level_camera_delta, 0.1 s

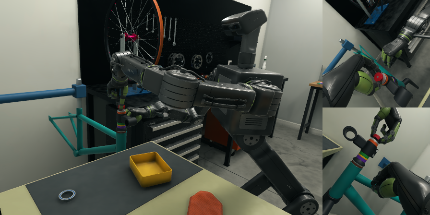R -156 397 983, -61 70 -38, -60 -72 -36, 0, tips 14 42 124, 21 51 126, 4 50 125, -12 51 122, -28 53 109. L -154 268 894, -1 100 -1, 33 0 -94, 17, tips 12 -31 123, 24 -64 125, 6 -62 124, -9 -40 61, -21 -39 55. Base. Camera 414, 2 28 96, 100 -6 0

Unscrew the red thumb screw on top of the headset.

R500500500t501503500i500497499m500499500r500500500l500501500 L502500501501456500485t505480493i498513496m500509496r500500498l500500499 B500500500
